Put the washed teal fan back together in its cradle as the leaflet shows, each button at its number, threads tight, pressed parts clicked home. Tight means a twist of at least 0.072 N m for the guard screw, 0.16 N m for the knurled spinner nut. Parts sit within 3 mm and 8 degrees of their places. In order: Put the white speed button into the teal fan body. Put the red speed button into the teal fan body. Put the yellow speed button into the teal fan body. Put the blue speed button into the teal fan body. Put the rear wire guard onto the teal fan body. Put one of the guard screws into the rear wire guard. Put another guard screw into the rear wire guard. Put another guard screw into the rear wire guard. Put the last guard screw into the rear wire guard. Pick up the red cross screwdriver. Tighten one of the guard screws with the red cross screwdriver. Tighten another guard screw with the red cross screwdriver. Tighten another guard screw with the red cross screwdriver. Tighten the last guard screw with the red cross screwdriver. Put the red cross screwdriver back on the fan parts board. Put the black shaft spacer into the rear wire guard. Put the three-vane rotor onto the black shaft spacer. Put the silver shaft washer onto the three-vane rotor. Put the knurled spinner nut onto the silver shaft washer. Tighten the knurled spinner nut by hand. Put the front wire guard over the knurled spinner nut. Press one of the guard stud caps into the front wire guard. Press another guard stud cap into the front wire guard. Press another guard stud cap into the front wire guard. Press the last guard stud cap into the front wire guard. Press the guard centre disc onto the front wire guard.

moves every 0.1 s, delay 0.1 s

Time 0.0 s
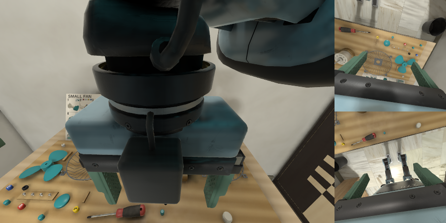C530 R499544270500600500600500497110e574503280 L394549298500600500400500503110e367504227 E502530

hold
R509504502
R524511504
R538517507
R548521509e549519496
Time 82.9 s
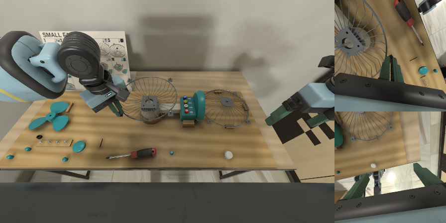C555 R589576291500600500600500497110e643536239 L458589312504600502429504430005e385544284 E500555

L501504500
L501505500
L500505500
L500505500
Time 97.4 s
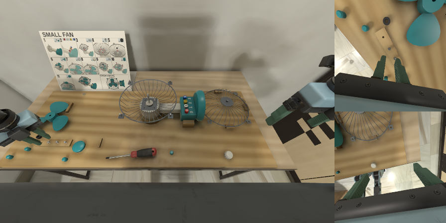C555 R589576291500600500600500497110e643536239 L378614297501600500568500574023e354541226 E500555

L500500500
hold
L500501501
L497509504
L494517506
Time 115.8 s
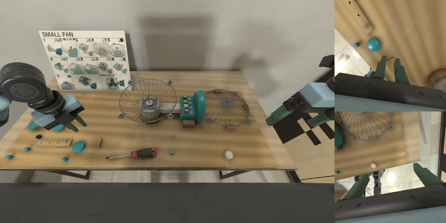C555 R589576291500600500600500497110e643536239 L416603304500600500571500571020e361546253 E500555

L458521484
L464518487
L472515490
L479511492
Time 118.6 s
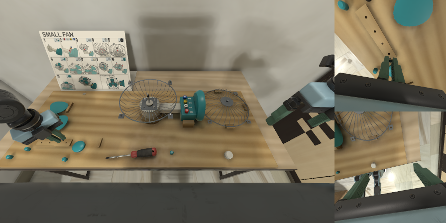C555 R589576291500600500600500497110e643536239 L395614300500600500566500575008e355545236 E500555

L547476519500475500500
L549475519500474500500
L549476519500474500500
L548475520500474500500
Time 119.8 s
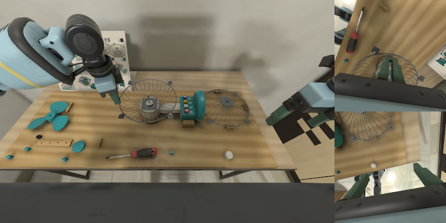C555 R589576291500600500600500497110e643536239 L458585324499600499459500591008e391544289 E500555

L546504518501476500500e542498520
L531517513500483499500e529506512
L516529506500491499500e513513504
L504531502
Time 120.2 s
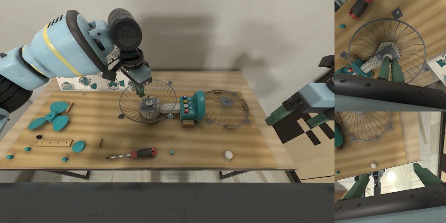C555 R589576291500600500600500497110e643536239 L477587331499600500431500573008e409544297 E500555

L500523500
L500513500
hold
hold
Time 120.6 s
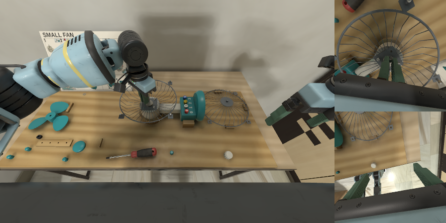C555 R589576291500600500600500497110e643536239 L478597332500600500429500571008e410549297 E500555

L499500500
hold
hold
L499501499
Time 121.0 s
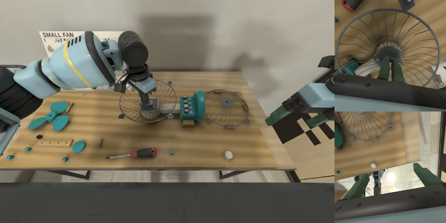C555 R589576291500600500600500497110e643536239 L478597332500600500429500571008e410549297 E500555

L498502498
L497503497
L497504496
L497504497
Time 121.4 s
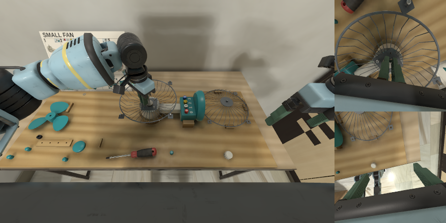C555 R589576291500600500600500497110e643536239 L477598331500600500429500571008e409550297 E500555

L497504497
L497504497
L498504498
L500505500
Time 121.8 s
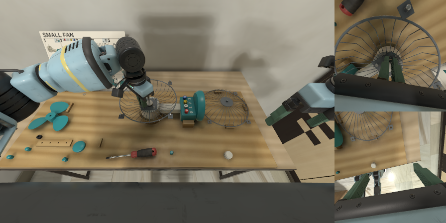C555 R589576291500600500600500497110e643536239 L476600330500600500429500571008e407551296 E500555

L500506500
L500506500
L500506500
L500506500
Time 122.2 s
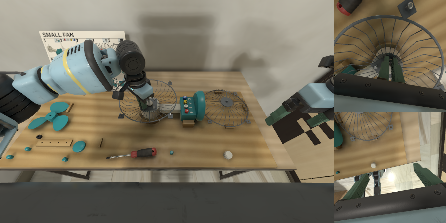C555 R589576291500600500600500497110e643536239 L476602329500600500429500571008e407552296 E500555

L500506500
L500505500
L500500500
hold
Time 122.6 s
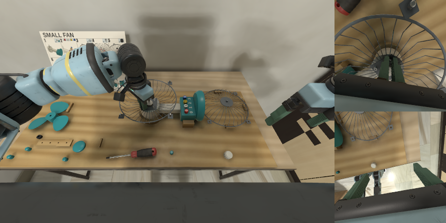C555 R589576291500600500600500497110e643536239 L476604330500600500429500571008e407553296 E500555

hold
hold
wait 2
L500500500500500500512
hold
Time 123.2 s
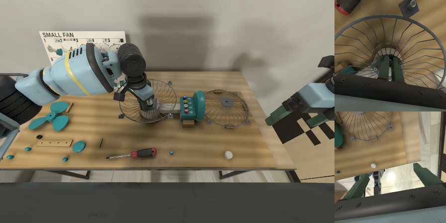C555 R589576291500600500600500497110e643536239 L476604329500600500429500571008e407553295 E500555

hold
hold
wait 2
L500490500
L500479500
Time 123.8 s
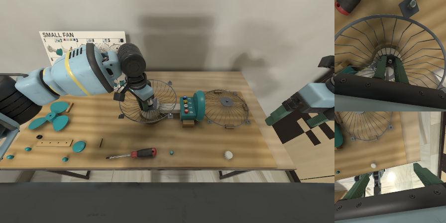C555 R589576291500600500600500497110e643536239 L476604329500600500429500571020e407553295 E500555

L497468498
L493464493500500500504
L484469484
L476479475
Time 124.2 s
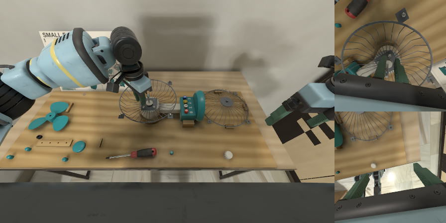C555 R589576291500600500600500497110e643536239 L475591328500600500429500571023e405548296 E500555

L474488474
L477493477e475495486
L482496481
L486497486
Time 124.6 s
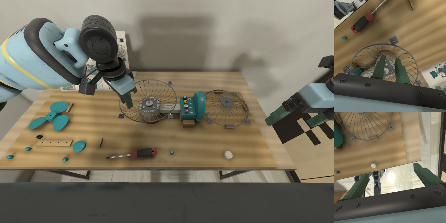C555 R589576291500600500600500497110e643536239 L464585318500600500429500571024e394545290 E500555

L492498492
hold
hold
hold
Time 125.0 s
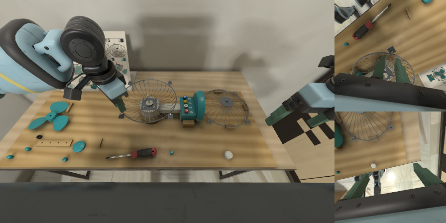C555 R589576291500600500600500497110e643536239 L461584314500600500429500571024e390545287 E500555

hold
L497509496
L494518494
L495521495
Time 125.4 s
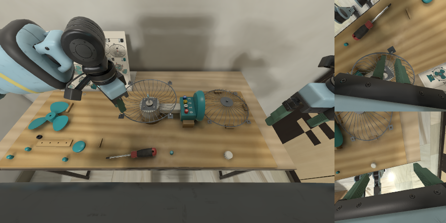C555 R589576291500600500600500497110e643536239 L460585314500600500429500571024e389545287 E500555

L498518498
L500512499
hold
hold
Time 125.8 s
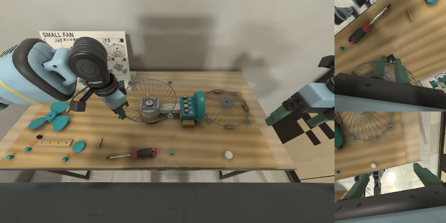C555 R589576291500600500600500497110e643536239 L459592312500600500429500571024e387549285 E500555

L500499500500500500476
hold
L500500500
hold
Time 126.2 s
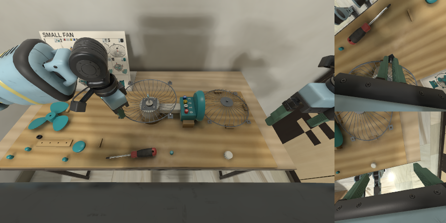C555 R589576291500600500600500497110e643536239 L459593312500600500429500571005e387549285 E500555

hold
hold
L500500500500500500517
hold
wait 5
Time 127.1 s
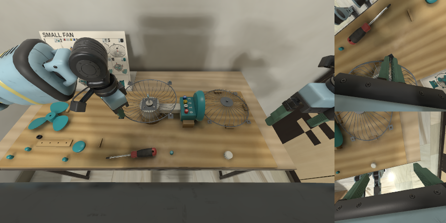C555 R589576291500600500600500497110e643536239 L459593312500600500429500571015e387549285 E500555

hold
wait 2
L500488500
L500476500
L500473500
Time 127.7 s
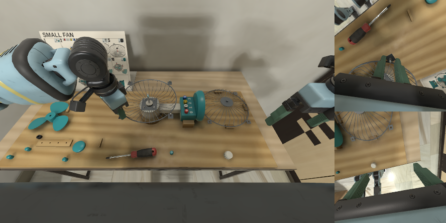C555 R589576291500600500600500497110e643536239 L459591312500600500429500571022e387548285 E500555

L500479500
L500488500
L500496500
hold
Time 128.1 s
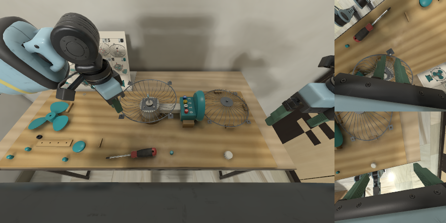C555 R589576291500600500600500497110e643536239 L459582312500600500429500571022e388544286 E500555

hold
hold
B502505500
B507512500
B511521500
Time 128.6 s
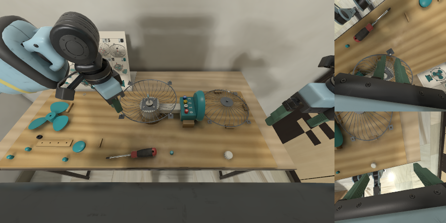C555 R589576291500600500600500497110e643536239 L459582312500600500429500571022e387544286 E500555

B514527500
B515529500
B515528500
B513525500
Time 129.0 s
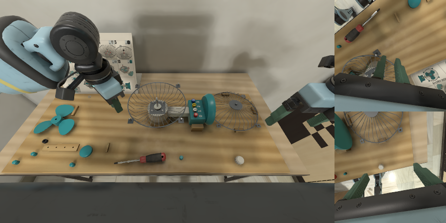C555 R589576291500600500600500497110e644536239 L459582312500600500429500571022e388544286 E500555

B509518500
B505509500
hold
hold
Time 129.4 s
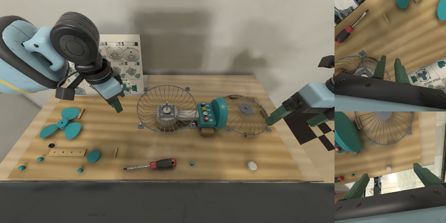C555 R589576291501600500600499497110e644536239 L459582312500600500429500571022e389544286 E500555

hold
hold
hold
hold
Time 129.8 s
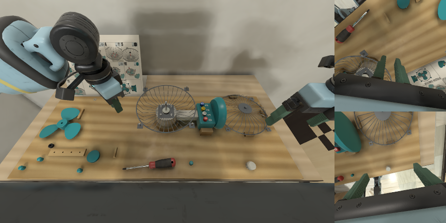C555 R589576291500600500600500497110e643536239 L459582312500600500429500571022e388544286 E500555

hold
L509502488500506500522e500492501
L518504475501513499500e503490503
L527505464501519499500e511496508
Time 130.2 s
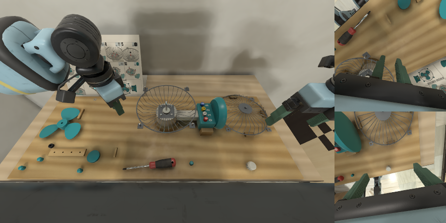C555 R589576291500600500600500497110e643536239 L460582310500600500432500573026e388543286 E500555

L532507457501523498500
L534513455501524498500
L532520457501523498500
L527531464500520498500
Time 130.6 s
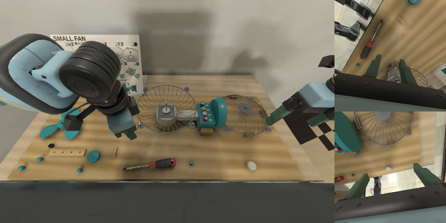C555 R589576291500600500600500497110e643536239 L473586293503600502458500591044e395543291 E500555

L521540471500516498500
L516540477500512499500
L514535482500509499500
L511527486500507499500e511515501
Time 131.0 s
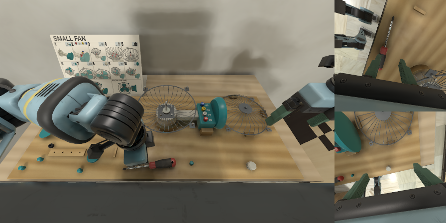C555 R589576291500600500600500497110e643536239 L482601279505600501482500598044e404554294 E500555

L507520490500505499500
L503511495500503500500
L501504498
hold
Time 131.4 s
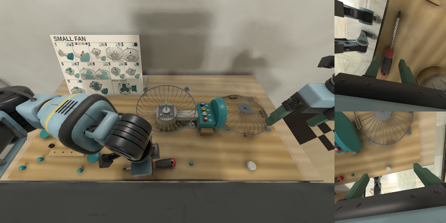C555 R589576291500600500600500497110e643536239 L486610275506600501490500599044e408559294 E500555

hold
L504509501
L508519501
L508525500
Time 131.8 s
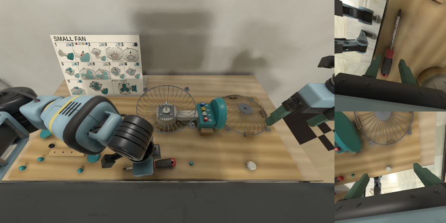C555 R589576291500600500600500497110e643536239 L487613275506600501490500599044e409560295 E500555

L506527500
L503524500500500499500
L501518500
L500511500
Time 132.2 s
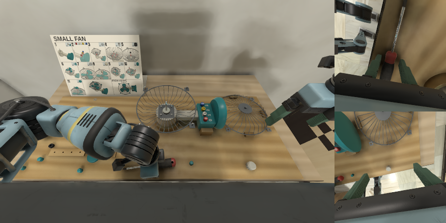C555 R589576291500600500600500497110e643536239 L489623275506600501490500599044e411567293 E500555

L500504500
hold
L500499500500500500460
L500499500500500500460
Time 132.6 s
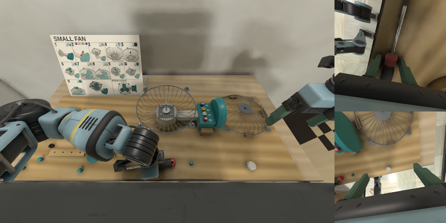C555 R589576291500600500600500497110e643536239 L489625275506600501490500599044e410569292 E500555

L500500500500500500462
hold
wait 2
L500488500
L500475500
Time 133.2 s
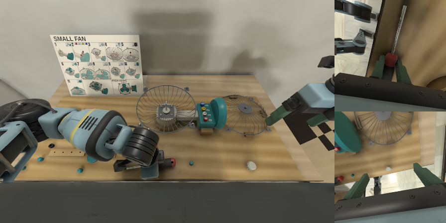C555 R589576291500600500600500497110e643536239 L489625275506600501490500599027e410569292 E500555

L500466501
L501463503500500499500e501477508
L502461506500501497500
L503460509500501495500
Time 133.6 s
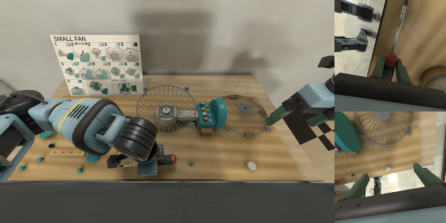C555 R589576291500600500600500497110e643536239 L489614275507600501490500599027e411561295 E500555

L504460513501501494500
L505461516501501493500
L506461517501501491500
L506461518501502491500
